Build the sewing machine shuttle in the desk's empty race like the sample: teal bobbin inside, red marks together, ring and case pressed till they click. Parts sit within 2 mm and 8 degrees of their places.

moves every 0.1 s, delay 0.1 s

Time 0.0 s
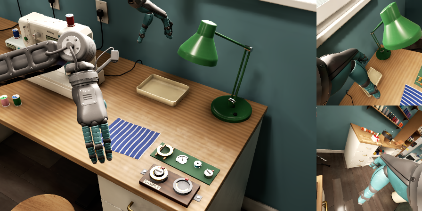C538 R469644401509600498523497403096t515488623i521606624m504606625r487607622e369616427 L497641529496599489412492454096t515512623i521394624m504394625r487393622e523568595

hold
L500498498500501500500
L499494496499502499500
L497484490497504498500
L495472482496506497500
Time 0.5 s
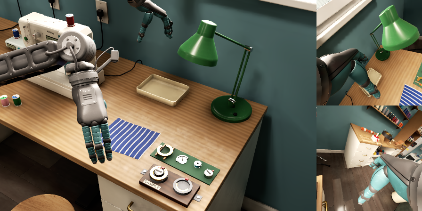C538 R469644401509600499523497403096t515488623i521606624m504606625r487607622e369616427 L497638527497599487410492457096t515512623i521394624m504394625r487393622e523567594

L494464476497508497500
L494462475497508497500e501481482
Re500500500 L494461475496507497500e500479482
L494461475496507497500e499476483
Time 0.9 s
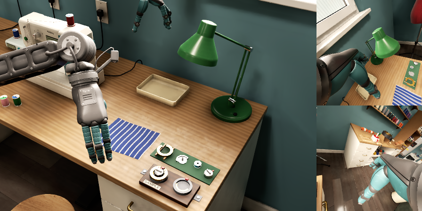C538 R469644401509600498523497403096t515488623i521606624m504606625r487607622e369616427 L494622517500598482406494467096t515512623i521394624m504394625r487393622e524559587

L494462475496508497500e497467483
L494462475496508497500e495462484
L494464477496507497500e493461486
L495468479496507497500e493468491
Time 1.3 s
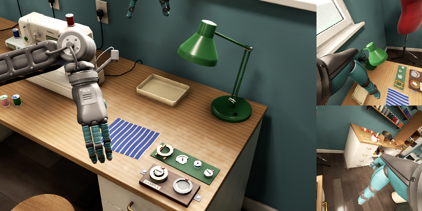C538 R469644401509600498523497403096t515488623i521606624m504606625r487607622e369616427 L491607506502597477402497478096t515512623i521394624m504394625r487393622e522544581

L496476485497506497500
L498487492498504498500
L499495497499502499500
L500499499499501500500
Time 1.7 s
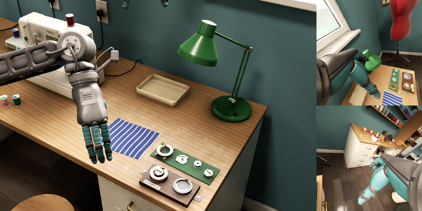C538 R469644401509600499523497403096t515488623i521606624m504606625r487607622e369616427 L490600502504596474401499484096t515512623i521394624m504394625r487393622e520539579

hold
hold
hold
B504500500
B513500500
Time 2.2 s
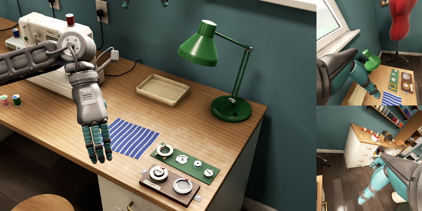C538 R469644401509600499523497403096t515488623i521606624m504606625r487607622e369616427 L490600502503596473401499485096t515512623i521394624m504394625r487393622e521539579

B527500500
B540500500
B551500500
B558500501
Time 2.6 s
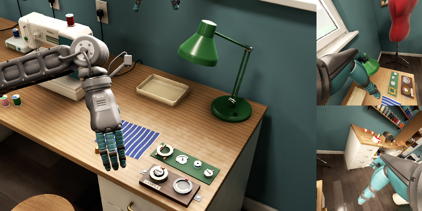C538 R482644393509600498523496403096t515488623i521606624m504606625r487607622e382616419 L503600494503596473401499485096t515512623i521394624m504394625r487393622e534539571

B563500501
B564500500
B562500500
B557500500
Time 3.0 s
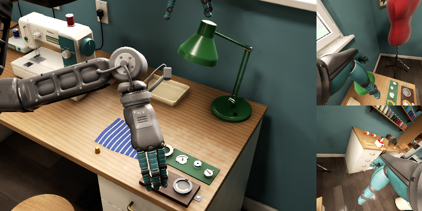C538 R505644379509600498523496403096t515488623i521606624m504606625r487607622e405616404 L527600480503596473401499485096t515512623i521394624m504394625r487393622e556539557

B549500500
B538500500
B526500501
B513500500
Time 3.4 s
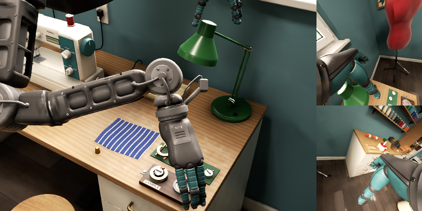C538 R520644370509600498523496403096t515488623i521606624m504606625r487607622e420616395 L542600470503596473401499485096t515512623i521394624m504394625r487393622e571539548

hold
hold
hold
hold
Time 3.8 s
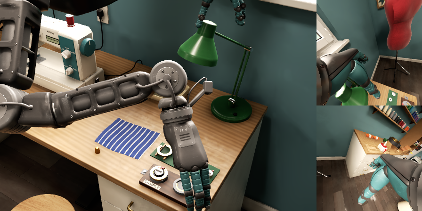C538 R520644370509600499523497403096t515488623i521606624m504606625r487607622e420616395 L542600470503596473401499485096t515512623i521394624m504394625r487393622e572539548

hold
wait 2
Ri499500500m500490500r500497501
Ri497500500m500466493r500476499
Ri495500500m501445471r501442481
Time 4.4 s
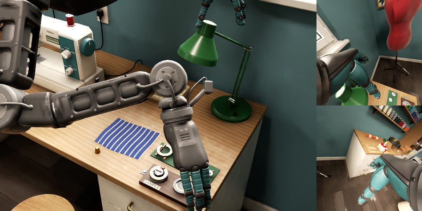C538 R520644370509600499523497403096t515488623i521606624m504601625r487605622e420616395 L542600470503596473401499485096t515512623i521394624m504394625r487393622e572539548

Ri495500500m502450457r502439455
Rm502471461r503460449
Rm501491479
Rm501498492r501499484
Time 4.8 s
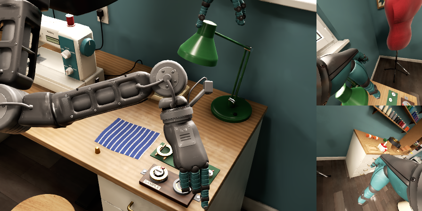C538 R521644370509600499523497403072t515488623i515605624m506544582r490540576e420616395 L542600470503596473401499485096t515512623i521394624m504394625r487393622e572539548

Rm500500494r500501494
hold
hold
R500502504500497500500t500503501i500494501
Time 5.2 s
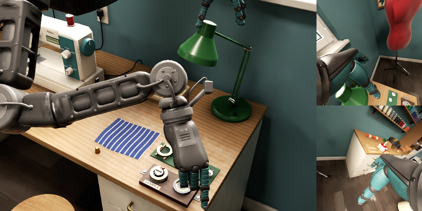C538 R521644370509600499523497403072t515488623i515605624m506544575r490540566e420616395 L542600470503596473401499485096t515512623i521394624m504394625r487393622e572539548

R500506510500493501500t500512502i500483502
R500514524500489501500t500511501i500483501
R502521537499486501500t500513500i500486500
R501527546499484501500t500509500i500489500
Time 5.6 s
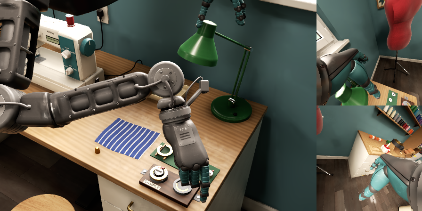C538 R521648377508600499535497406053t515499625i515589625m506544574r490541566e417617397 L542600470503596473401499485096t515512623i521394624m504394625r487393622e572539548

R501529548500484501500t500511500i500487500
R501529548500485501500t500513500i500488500
R502529548500485501500t500511500i500488500e495507509
R502529548500484501500t500510500i500488500
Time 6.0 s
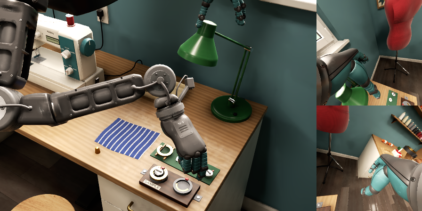C538 R521660397506600500555496417032t515512625i515575625m506544574r490541566e414621401 L542600470503596473401499485096t515512623i521394624m504394625r487393622e572539548

R501529546500484501500t500509500i500488500
R501530547500484501500t500510500i500495500
R501531547500484501500t500511500i500495500
R502531546500485501500t500511500
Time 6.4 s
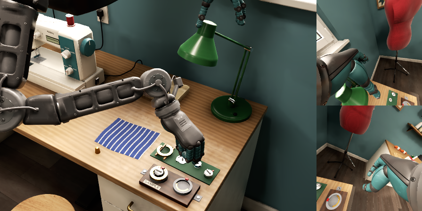C538 R522672417505600501573497432015t515523625i515564625m506544574r490541566e414625406 L542600470503596473401499485096t515512623i521394624m504394625r487393622e572539548

R501532546500485501500t501511497i502486496m500500499r500500499e505509512
R501532546500484501500t500504500i500499500m500499500
R501532545500484501500t501512496i502488496m500500499r500500499
R501534544500485501500t502523491i504480491m500500497r500500497
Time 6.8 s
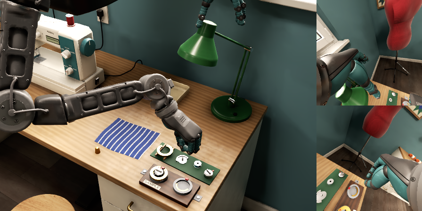C538 R523686437503600501587498451001t516534624i516556624m506543574r490541566e417629412 L542600470503596473401499485096t515512623i521394624m504394625r487393622e572539548

R501535544499485501500t499498501i499505501m500500501r500500501
R501536542499484501500m500500501
R501537540500484501500m500500502e514508513
R501537532500485501500e515506509
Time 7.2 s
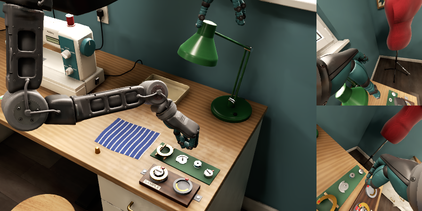C538 R523701455501600500596499472001t515535624i516558625m506544574r490540566e422633419 L542600470503596473401499485096t515512623i521394624m504394625r487393622e572539548

R501534524500485501500
R501524513500489500500
R501512505501493500500
R500505500
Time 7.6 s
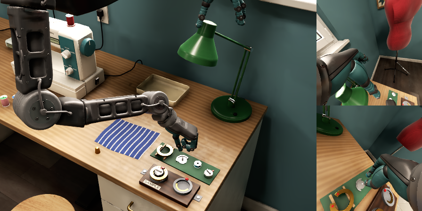C538 R524713464500600500599500490004t515533625i516560625m506544574r490541566e426634421 L542600470503596473401499485096t515512623i521394624m504394625r487393622e572539548

R500501499500499500500
R499500500
hold
hold
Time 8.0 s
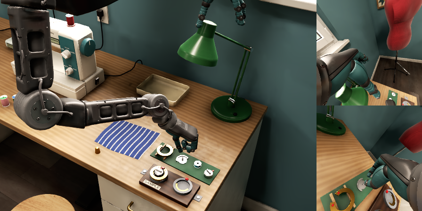C538 R524714464500600500600500492004t515533625i516560625m506544574r490541566e426634420 L542600470503596473401499485096t515512623i521394624m504394625r487393622e572539548

hold
hold
R499502498
R498506496
R498512496500499500500
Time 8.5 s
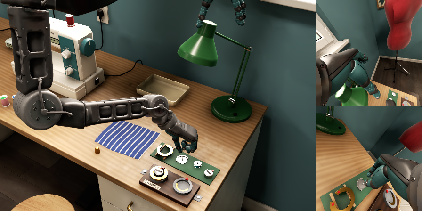C538 R523715463500600500600500492004t515533625i516560625m506544574r490541566e426634420 L542600470503596473401499485096t515512623i521394624m504394625r487393622e572539548

R499516497
R500517499500499500500
R500516499
R500511500
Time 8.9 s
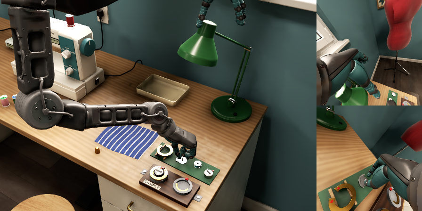C538 R523722463500600500600500493004t515533625i516560625m506544574r490541566e427635422 L542600470503596473401499485096t515512623i521394624m504394625r487393622e572539548

R500505500
R500502500
hold
Rt501501500
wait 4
R499499500
R499496500t502501499
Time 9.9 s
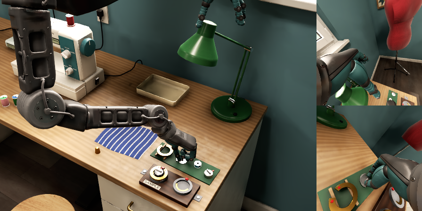C538 R523723463500600500600500493004t514533625i516560625m506544574r490541566e427635423 L542600470503596473401499485096t515512623i521394624m504394625r487393622e572539548

Rt501501499
R500499500500499500500t500499500
R500503500t499499500
R500504500
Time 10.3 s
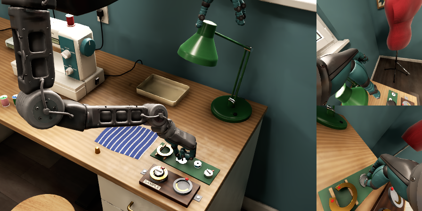C538 R523722463500600500600500494004t516533624i516560625m506544574r490541566e427635422 L542600470503596473401499485096t515512623i521394624m504394625r487393622e572539548

R500503500
hold
R500501500
Rt500500501
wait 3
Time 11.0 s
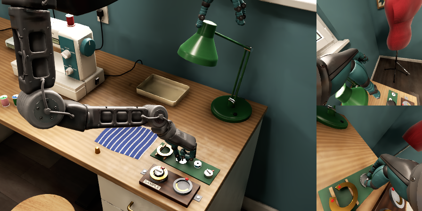C538 R523723463500600500600500494004t515533625i516560625m506544574r490541566e427635422 L542600470503596473401499485096t515512623i521394624m504394625r487393622e572539548

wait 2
R500498500
R500496500
hold
R500500499
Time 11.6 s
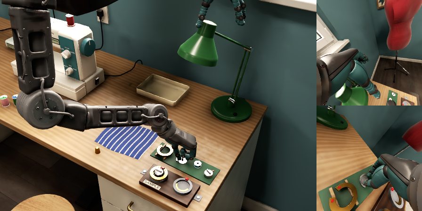C538 R523722463500600500600500494004t515533625i516560625m506544574r490541566e427635422 L542600470503596473401499485096t515512623i521394624m504394625r487393622e572539548

R500503500
R500504500
R500503500
R500502500
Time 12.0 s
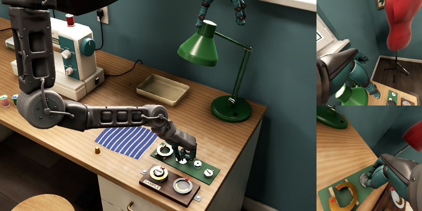C538 R523723463500600500600500494004t515533625i516560625m506544574r490541566e427635423 L542600470503596473401499485096t515512623i521394624m504394625r487393622e572539548

Rt500500499
hold
hold
Rt501501500
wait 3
R500498500
R500495500
R500496500
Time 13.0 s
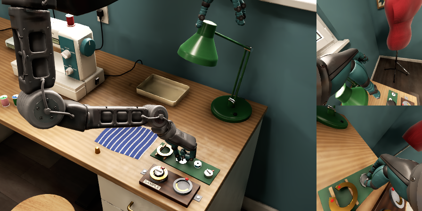C538 R523722463500600500600500494004t515533624i516560625m506544574r490541566e427635422 L542600470503596473401499485096t515512623i521394624m504394625r487393622e572539548

R500500500
R500503500
R500504500
R500503500e503499499
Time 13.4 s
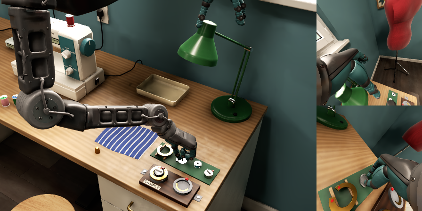C538 R523722463500600500600500494003t516533624i516560625m506544574r490541566e427635423 L542600470503596473401499485096t515512623i521394624m504394625r487393622e572539548

R500502500
Rt499500500
Rt499500500
hold
hold
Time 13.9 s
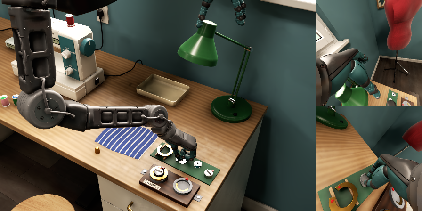C538 R523723463500600500600500494004t515533624i516560625m506544574r490541566e428635422 L542600470503596473401499485096t515512623i521394624m504394625r487393622e572539548

hold
hold
Rt499499500
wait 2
R500500500
R499499500
hold
R498499501
R499500501
hold
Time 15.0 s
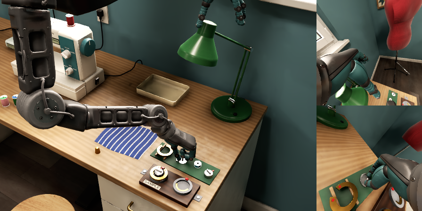C538 R523723463500600500600500494004t515533624i516560625m506544574r490541566e427635422 L542600470503596473401499485096t515512623i521394624m504394625r487393622e572539548

hold
Rt501500500
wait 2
Rt500504500i500497500
hold
Rt499504500i500497500
Rt500504500i501496500
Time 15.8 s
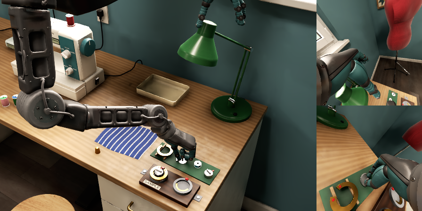C538 R523723463500600500600500494000t515536624i516558625m506544574r490541566e427635422 L542600470503596473401499485096t515512623i521394624m504394625r487393622e572539548

Rt500504500
Rt500504500i500496500
Rt500501499i500498499
Rt501506498i501494498m500500498r500500498
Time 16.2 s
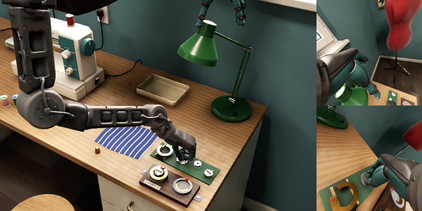C538 R523723463500600500600500494000t515538625i516556626m506544574r490541566e427635422 L542600470503596473401499485096t515512623i521394624m504394625r487393622e572539548

Rt501510496i501491496m500500497r500500497
Rm500500497
Ri501491497m500500497r500500497
Rm500500497r500500497
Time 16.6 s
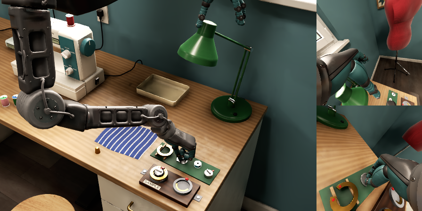C538 R523723463500600500600500494000t515539624i516555625m506544571r490541564e427635422 L542600470503596473401499485096t515512623i521394624m504394625r487393622e572539548

R500499500m500500497
R500498500m500500497r500500497
R499494499499502500500
R499487498498505500500m500500497r500501497
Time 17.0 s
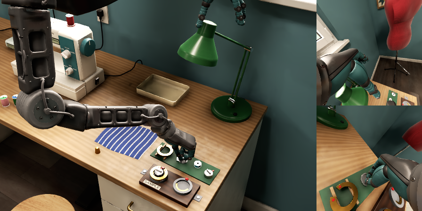C538 R523722463500600500600500494000t515539624i516555625m506544568r490541560e427635422 L542600470503596473401499485096t515512623i521394624m504394625r487393622e572539548

R500483495497510500500
R500481488496514500500
R499483482495516501500m500500497r500501498
R499486477495516501500
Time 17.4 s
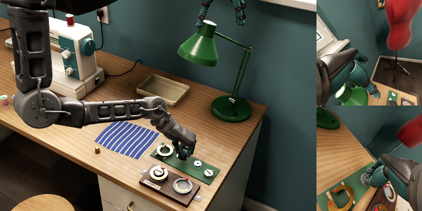C538 R522715459499600496598500478000t515539624i516555625m506544566r490542558e423635424 L542600470503596473401499485096t515512623i521394624m504394625r487393622e572539548

R499490476495517500500e498502504
R499493475495517500500
R499495474495517501500
R499497474495516501500
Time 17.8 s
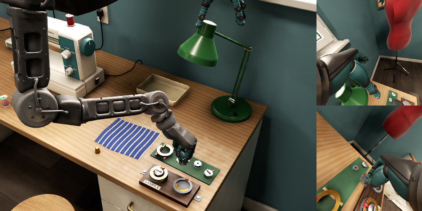C538 R521711448496599489589498455000t515539624i516555625m506544563r490542556e422636426 L542600470503596473401499485096t515512623i521394624m504394625r487393622e572539548

R499499475495516501500
R499500474494517500500
R499503476494517500500
R499506479495516501500
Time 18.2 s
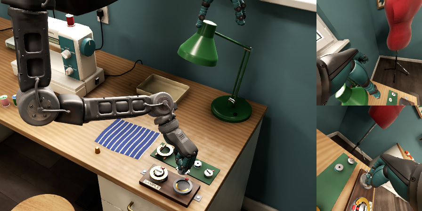C538 R521711437492598483575495434000t515539624i516555625m506544563r490542556e424638430 L542600470503596473401499485096t515512623i521394624m504394625r487393622e572539548

R500506485496514501500
R501504493497510500500
R500503498498506500500
hold
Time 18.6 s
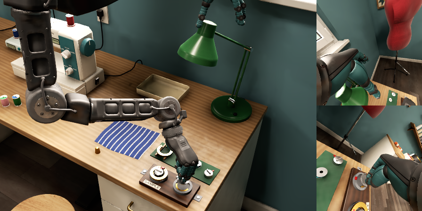C538 R521713432488597480562492422000t515539624i516555625m506544563r490542556e428639434 L542600470503596473401499485096t515512623i521394624m504394625r487393622e572539548

R500500500
hold
hold
hold
hold
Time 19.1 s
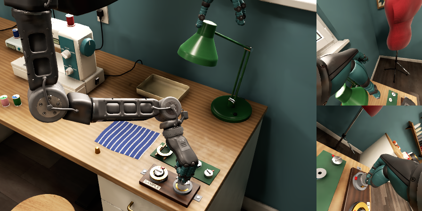C538 R520713432487597480562492422000t515539624i516555625m506544563r490542556e428639434 L542600470503596473401499485096t515512623i521394624m504394625r487393622e572539548

hold
R500501501499500499500
R500503501497500498500
R501505502496500497500
R501506502496500496500
R501506502496500496500
